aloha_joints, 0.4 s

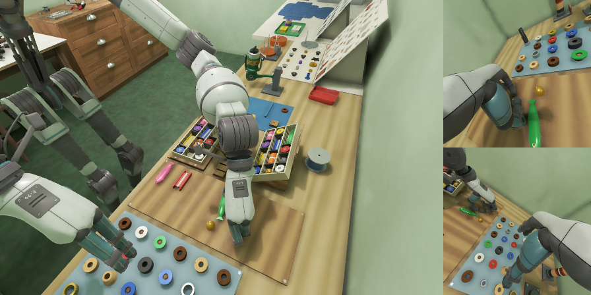R joints 26 34 3 129 30 -93 19, 583 -333 171, 0 0 -100, 100 0 0, 119, tips 21 -14 152, 30 130 154, 6 130 155. L joints 70 15 -63 75 54 -52 -8, 777 -128 7, 2 -4 -100, -56 83 -5, 20, tips 24 -30 134, 25 -86 135, 9 -54 92. Torso joints 494. Base. Camera 876 -366 582, -33 60 -73, 89 45 -3
[1.221, 0.269, -1.095, 1.315, 0.941, -0.906, -0.141, 0.17, 0.024, -0.030, 0.134, 0.025, -0.086, 0.135, 0.009, -0.054, 0.092, 0.456, 0.601, 0.045, 2.258, 0.528, -1.621, 0.339, 1.00, 0.021, -0.014, 0.152, 0.030, 0.130, 0.154, 0.006, 0.130, 0.155, 0.494, 0.000, 0.000, 0.000]

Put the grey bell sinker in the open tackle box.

[1.221, 0.270, -1.096, 1.315, 0.941, -0.906, -0.141, 0.10, 0.024, -0.035, 0.134, 0.026, -0.080, 0.135, 0.009, -0.054, 0.092, 0.455, 0.601, 0.045, 2.258, 0.528, -1.621, 0.339, 1.00, 0.021, -0.014, 0.152, 0.030, 0.130, 0.154, 0.006, 0.130, 0.155, 0.494, 0.000, 0.000, 0.000]
